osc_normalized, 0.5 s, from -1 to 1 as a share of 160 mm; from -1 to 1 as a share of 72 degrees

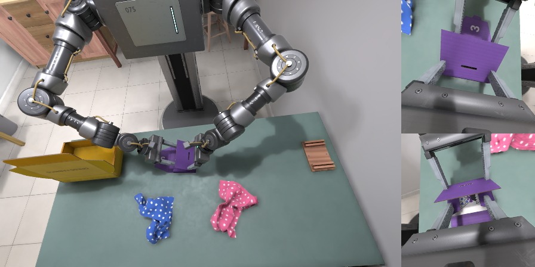R 513 8 55, 4 74 -67, 100 -6 0, 71. L 520 81 49, -3 -58 -82, -100 5 0, 100. Camera 819 200 813, -47 -9 -88, 3 99 -11

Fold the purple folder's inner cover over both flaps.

[-0.120, -0.374, 0.051, -0.309, 0.078, 0.070, 0.95, -0.002, 0.002, -0.111, 0.000, 0.000, 0.000, -0.82]
